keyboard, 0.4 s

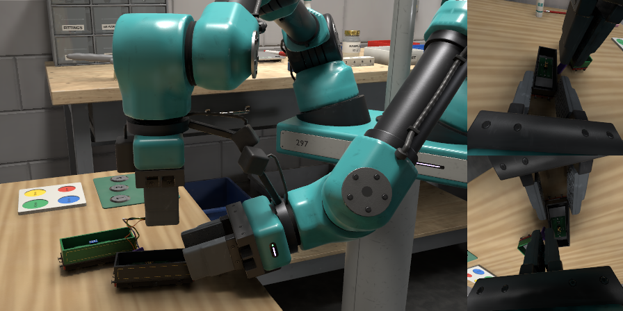R -86 247 557, 0 100 0, 14 0 -99, 5. L -45 292 539, -96 26 -14, -14 0 99, 34. Camera 329, 0 30 95, 100 0 0

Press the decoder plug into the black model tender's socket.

R> f3 s2 x5 L> x6
